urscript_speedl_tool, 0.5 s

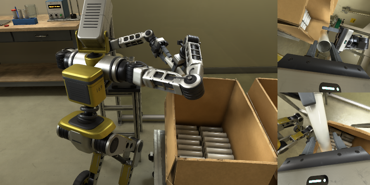R 191 547 1123, -22 90 37, 86 0 51, 58. L 144 503 1196, 46 42 -78, 21 -91 -36, 41. Base. Camera 1483, -2 51 86, 100 4 0

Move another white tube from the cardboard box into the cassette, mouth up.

speedl(in_tool([-0.223, 0.075, -0.007, -0.19, 0.14, 0.66]), a=5) # right
rq_move(120) # right
speedl(in_tool([-0.063, -0.013, -0.237, 0.53, 0.06, -0.09]), a=5) # left
rq_move(189) # left
set_base([0.000, 0.000, 0.000])
